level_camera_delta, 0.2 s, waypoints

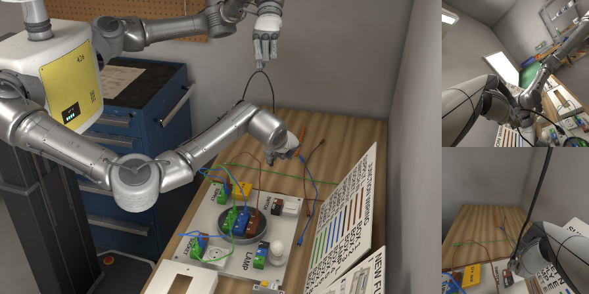R 130 751 1051, -22 93 29, 80 1 60, 0, tips 16 37 134, 18 59 135, 7 47 74, -11 43 65. L 88 477 1062, -4 94 -34, 13 34 93, 0, tips 19 -46 123, 19 -58 124, 7 -49 67, -11 -47 60. Base. Camera 966, -2 56 83, 100 3 0

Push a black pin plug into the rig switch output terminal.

R509505499500504499500t503528488i505473486m500500497r500501497 L521512504500500500501t502484492i503515491m500500500r500501500
